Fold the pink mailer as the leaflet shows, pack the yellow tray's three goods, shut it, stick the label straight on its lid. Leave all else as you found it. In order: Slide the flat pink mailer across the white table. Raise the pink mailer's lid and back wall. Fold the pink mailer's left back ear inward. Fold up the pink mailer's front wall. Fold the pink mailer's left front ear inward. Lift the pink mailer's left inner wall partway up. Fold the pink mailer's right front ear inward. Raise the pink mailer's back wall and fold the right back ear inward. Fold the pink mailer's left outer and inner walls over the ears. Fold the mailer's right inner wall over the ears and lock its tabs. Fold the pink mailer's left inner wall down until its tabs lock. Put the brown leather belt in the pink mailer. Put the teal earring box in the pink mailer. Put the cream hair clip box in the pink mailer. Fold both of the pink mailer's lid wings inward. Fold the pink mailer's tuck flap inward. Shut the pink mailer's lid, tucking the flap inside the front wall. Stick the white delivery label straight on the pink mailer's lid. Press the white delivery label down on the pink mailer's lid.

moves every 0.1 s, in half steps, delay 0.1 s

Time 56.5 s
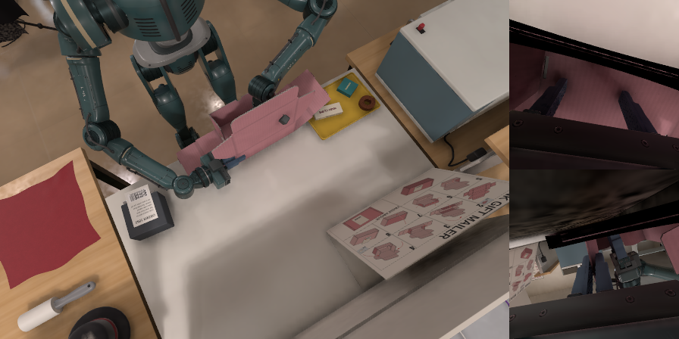C572 R484728339580520557442499582006e380701348 L506737366509599488416501446079e546673432

hold
R504504499
R504508499
hold
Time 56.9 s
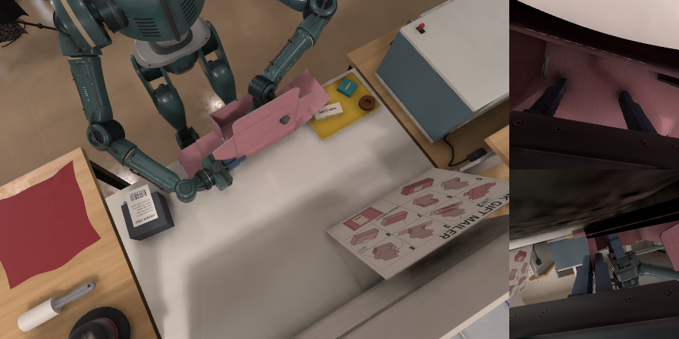C572 R484728339578520559440499580006e382701348 L506737366509599488416501446079e546673432

hold
L502476506494504505500
L505426506487506506500
L507384502478506505500
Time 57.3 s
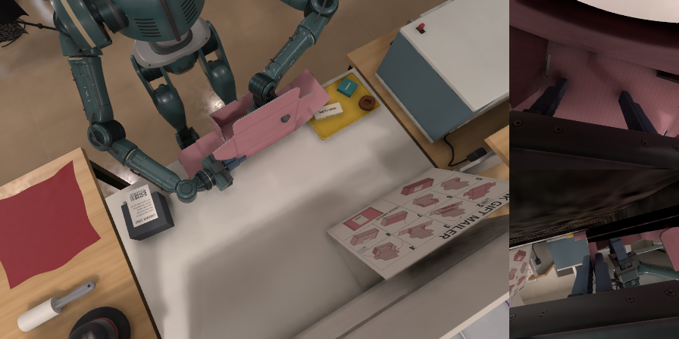C572 R485728339578520559440499580006e382701348 L507731367507598484415497448080e548671436

R500508500500500503500 L505382509480506504460
R500508497505500506500 L511402530480506504460
R503508495512500511500 L520428556480506504460
R503508495514500511500 L528456585480504504460
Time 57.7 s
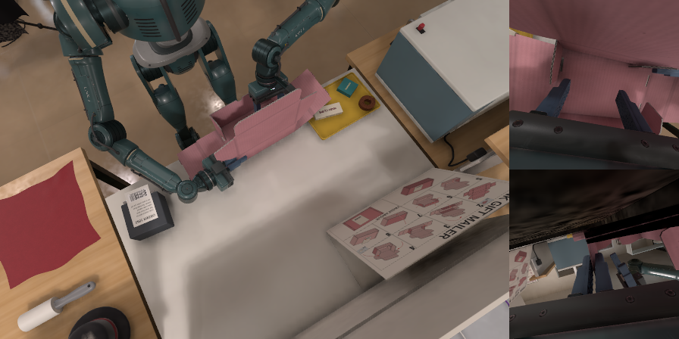C572 R485728338578519560440494580006e384701348 L509710373503595468413487453061e553663449

R503508495514500511500 L532474606483506504460
R503508495514500511500 L533484617487508506460
R503508495514500511500 L535488613489510509460
L542500602484512513466
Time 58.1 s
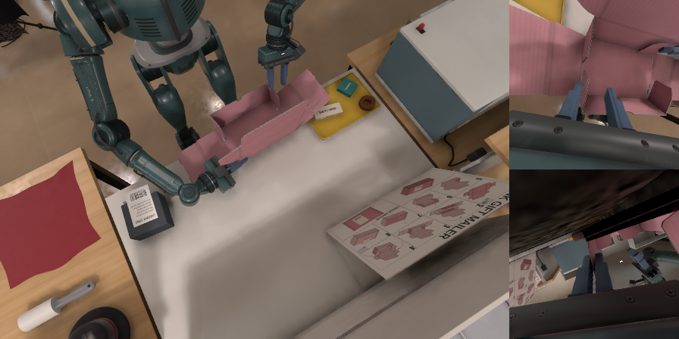C572 R486728337577518562441481579006e387700348 L515705396497591458411478459025e552657485

L553512591479514515500
L567526582472510510500e400448659
L578536573466506499500e399458620
L575554557468500490500e427474575
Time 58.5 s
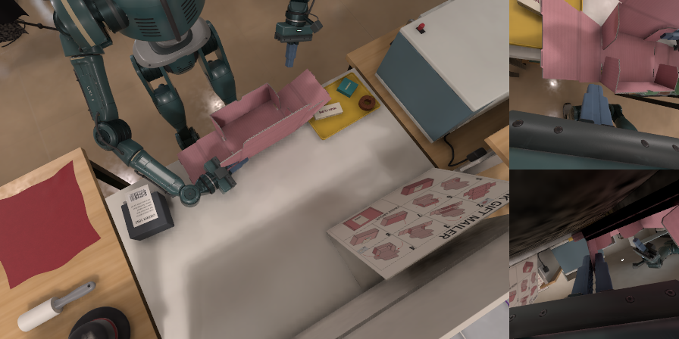C572 R486728337577517562441480578006e387700348 L528710413488580441411465471000e533647518

L567572541476496483500
L543560522486496486500
R499508498 L519530510
hold
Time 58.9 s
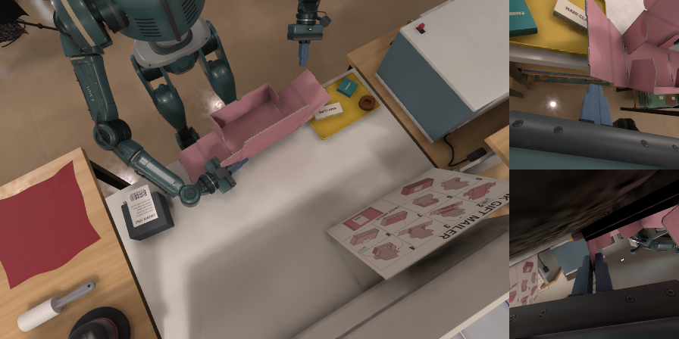C572 R486728337577517562441480578006e387700348 L537721419496573432409469473000e529645522

hold
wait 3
L500498500
hold
hold
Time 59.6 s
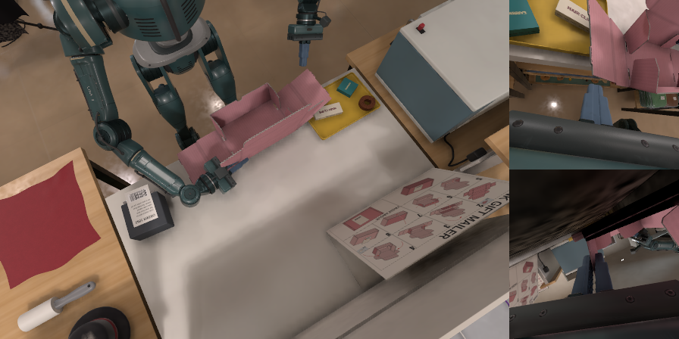C572 R486728337577517562441480578006e387700348 L537720419496573432409470473000e529645522

hold
L499520480
L498540460
L498552450
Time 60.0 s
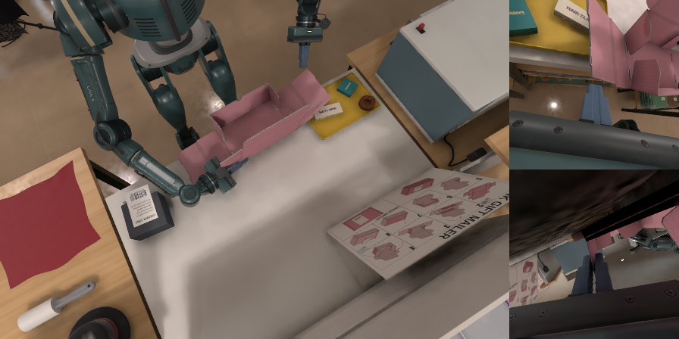C572 R486728337577517562441480578006e387700348 L537724416496573432409470473000e534647518

L498542453500500503500
L487506462500504510500
L473466470504508517500
R498508501500498503500 L461448475505512525500
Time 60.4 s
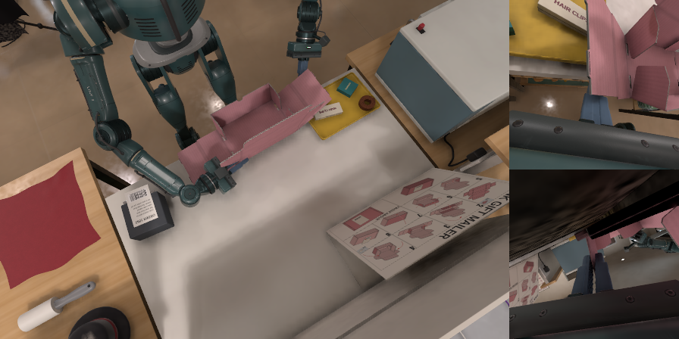C572 R486728337577517561442480579006e387700348 L533725407487574434411462476000e540651510

L453446474507514525500
R498508501 L450450471514504514500
L449452466524494498500
R497508503492498499500 L453460464532486482500
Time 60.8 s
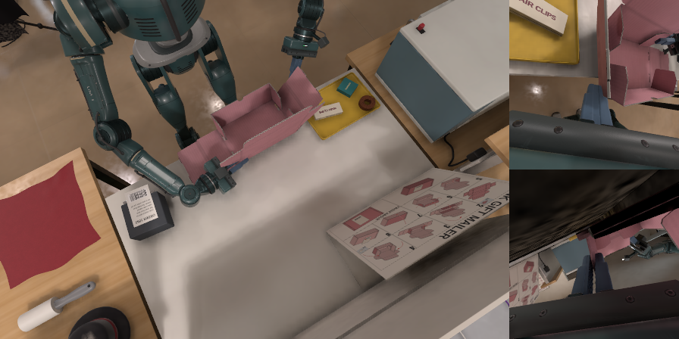C572 R486728337577517562442480579006e387700348 L524716402480579442413458473000e543652505

R495508507484498493500 L456466461533480473500
R494508508478498489500 L470476470521482478500
R494508508478498489500 L489488483508490488500
R495508504485500494500
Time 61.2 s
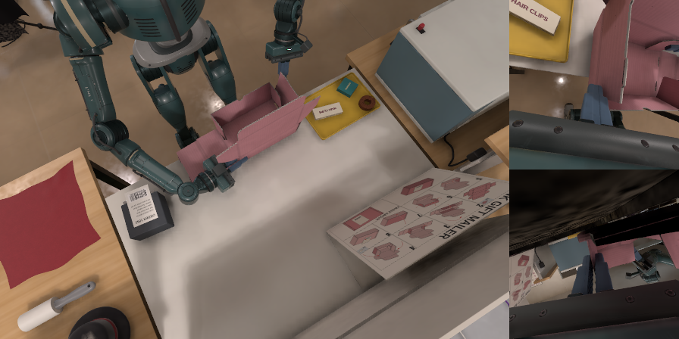C572 R485728338578519559440496580006e384701349 L518711396498589454412476458000e551657489

hold
hold
L486492473500500490515
L473486447496498480531e523512404
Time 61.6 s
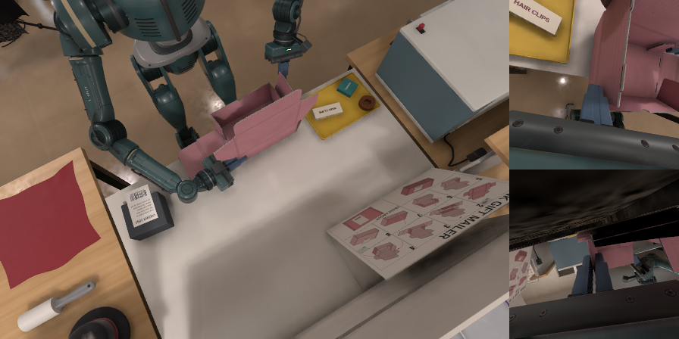C572 R485728338579520559441498580006e383701349 L517710393502589454411480458005e552657486

L477492434494496477500e521512393
L491502438492494481538
L503512441496494488500
L510518443498496494536
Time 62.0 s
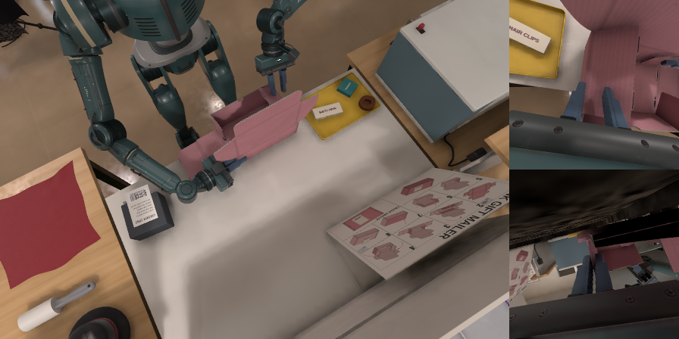C572 R485728338579520558441498581006e383701349 L515710381514586452411490456040e555660467

L517524448497500500500
L521528450495504504525
L522536454493506511500
L517538458491508515500
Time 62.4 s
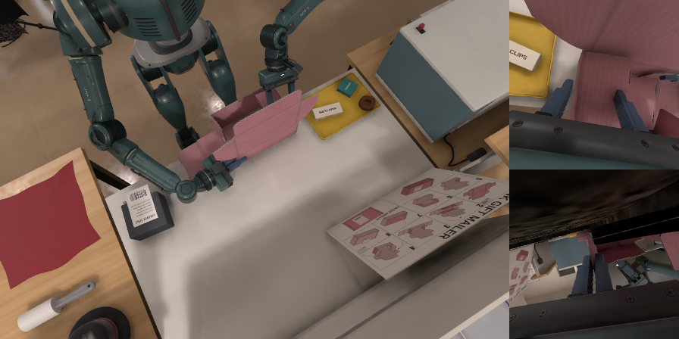C572 R485728338579520558441498581006e382701349 L519715372508585448410484459070e555663463

L511528473495506509500
R501508504500496503526 L508518488
R498508504
R496504501 L504514499502498499500
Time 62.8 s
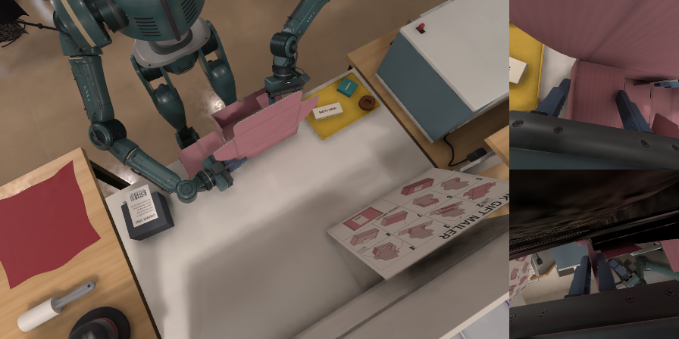C572 R484729339578520559440498580020e383701349 L519717369504584446410480462070e554664464

R493500501
R488498494498500504500
R460492473488500523500e460462470
R434482451478500539500e442434454
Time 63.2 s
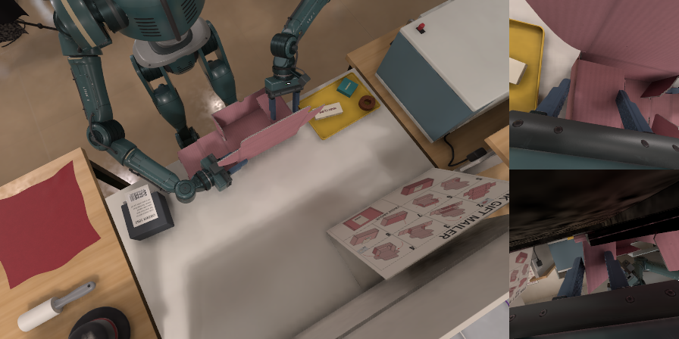C572 R479727335576532557441496580032e379699347 L519717369503584445410479462071e554664464

R422468442483500530500e438438462
R429464457494500512515
R445470483502502499500
R464474506502504493528
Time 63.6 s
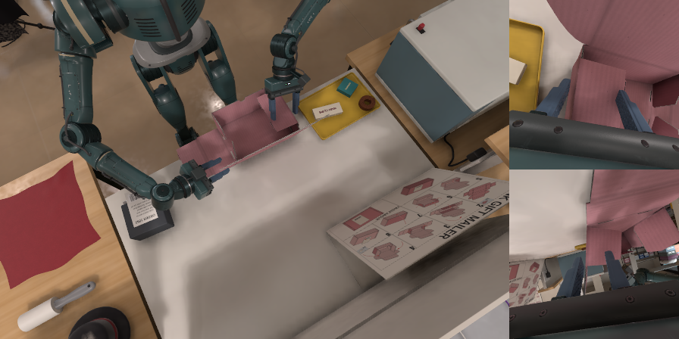C572 R466721328573541555442495581042e367690342 L519717369504584445410479462070e554664464

R472480523502506490500
R476480527502506490524
R476480530502506490500
R476480530505506491519
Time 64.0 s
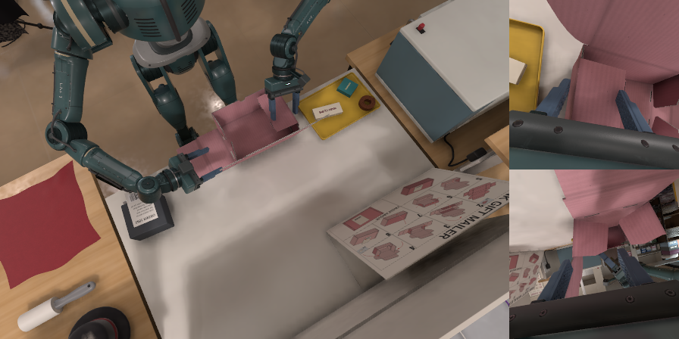C572 R461717334578535552445498584075e356691345 L519717369504584445410479462070e554664464

R474482529505506491500
R474480529502506490518
R474480529502506490500
R476482527504506492500
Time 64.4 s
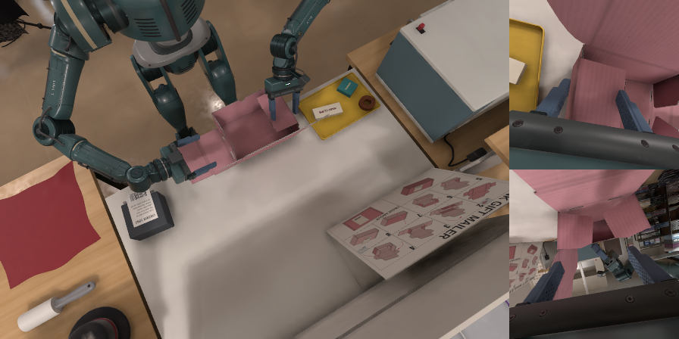C572 R455712341583528549450499586102e345691349 L519717369504584445410479462070e554664464

R485490517
R495496507500500497500
hold
hold
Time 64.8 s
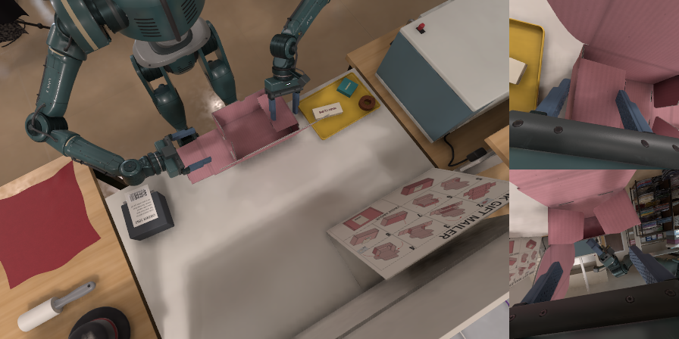C572 R453711343584526548450500587102e342691351 L519717369504584445410479462070e554664464

R541510526500506500508
R579516549500510500500e536520494
R594516555500508500500e552520488
R584512543e555516486
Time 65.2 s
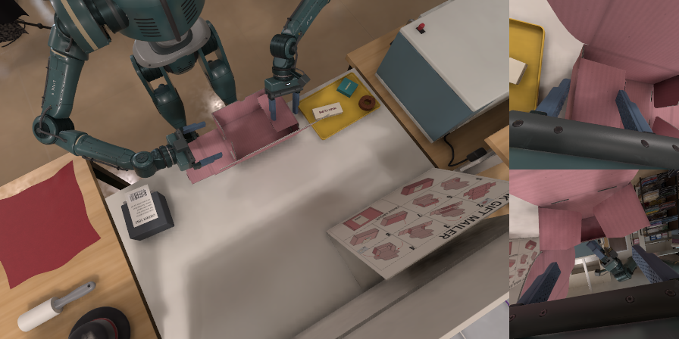C572 R466713350586526544454500589110e349694350 L520717369504584446410479462070e554664464

R559514532 L504506502
R536516519
R516522507
R506526501500500500481
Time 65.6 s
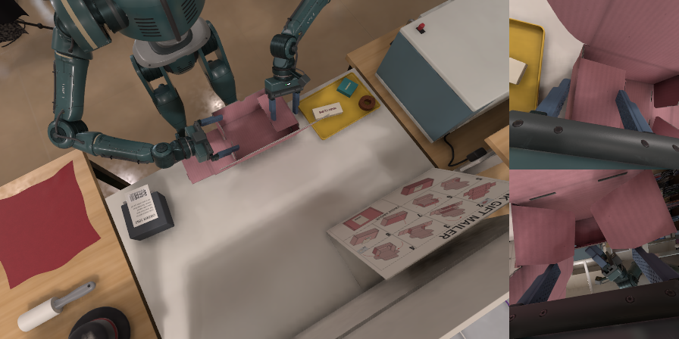C572 R475717355586526544455500589110e356697349 L520717369504584446410480462070e554664464

R503522500 L504504502
R502524499498500501466 L504502502
R502524499497500503500
R500524497496502501471 L500500500
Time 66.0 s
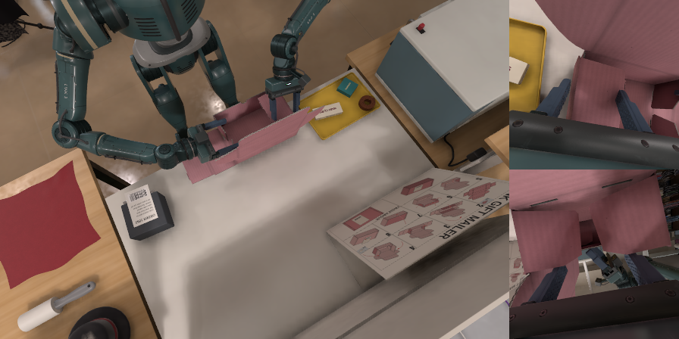C572 R475718355586525544454502589077e357699350 L520717369505584446410480461070e554664464

R500522497496502501500
R500520497 L499504498502500499497
R502518496497500503500 L502518493508498491500
L507534487512494483500
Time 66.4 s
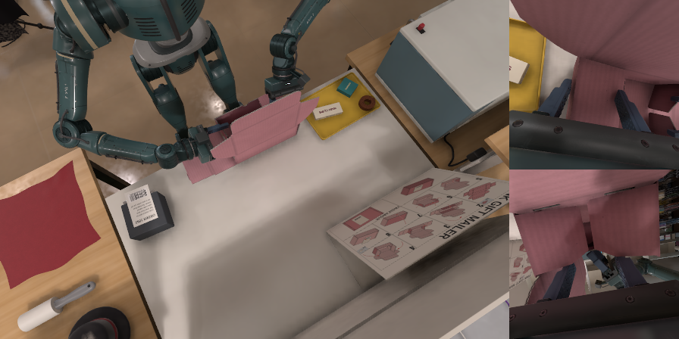C572 R476719355587525543455504589059e357699350 L520719369507585448410483461067e554665462

L509542482512492477500e493512441
L509542485512490477493
L510540490509494485500
L510538497503498495494
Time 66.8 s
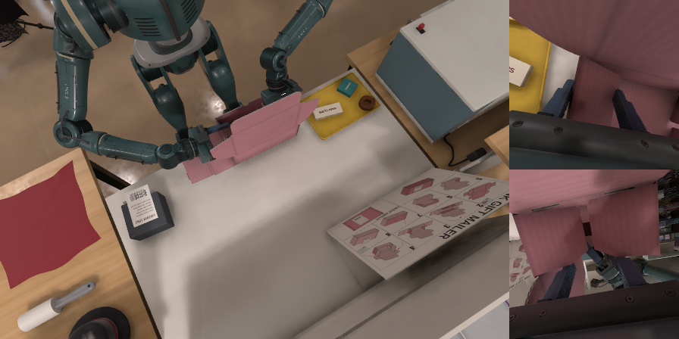C572 R476719355587525544454503589059e357699350 L522727367522587455411500455056e553668451

L510534502
L510530502500500500490
L508522501
L508514501500500500489
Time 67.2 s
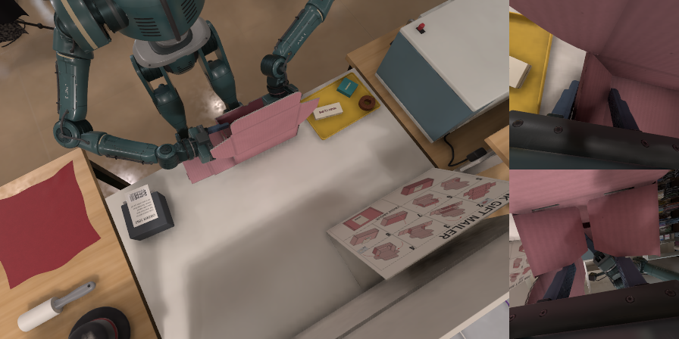C572 R476719355587525544454503589059e357699350 L523732367522587455411500455044e552670452

L506508501
L507508502500500500490
L508506501500500500490
L507506502500500500490
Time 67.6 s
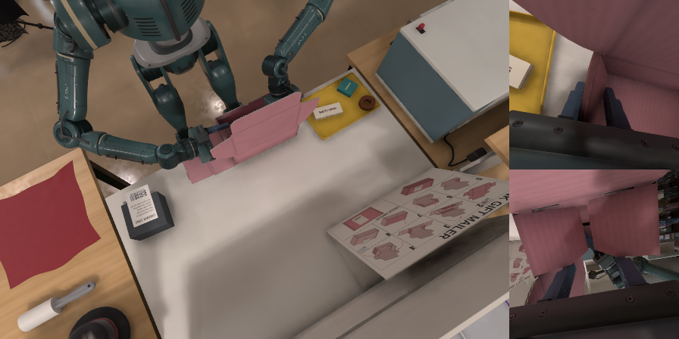C572 R476719355587525544454503589059e357699350 L524732368523587455411500455028e553670453

L507506502500500500490
L507504502500500500490
L510504502500500500490
L508504501500500500490
